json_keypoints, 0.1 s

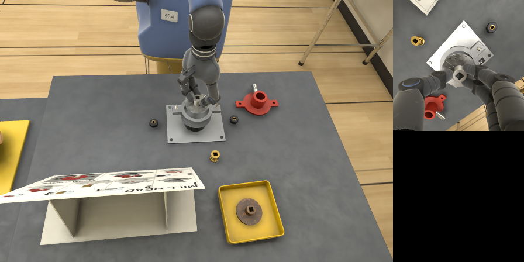R 567 59 149, 1 1 -100, -68 -73 -1, 16, tips 0 -21 176, 15 18 177, -15 17 178. Base. Camera 1050 8 763, -51 6 -86, 0 100 7
{"arm": {"points": [566.3, 57.8, 269.1, 579.3, 72.5, 149.3, 554.6, 46.0, 148.9], "thumb": [0.0, -21.1, 175.6], "index": [15.2, 17.8, 177.4], "middle": [-15.2, 17.3, 177.5]}, "base": [0.0, 0.0, 0.000]}

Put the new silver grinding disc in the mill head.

{"arm": {"points": [566.0, 58.6, 259.1, 574.1, 68.0, 139.3, 559.4, 52.2, 139.0], "thumb": [0.0, -8.6, 170.7], "index": [15.2, 8.7, 174.2], "middle": [-15.2, 8.1, 174.2]}}
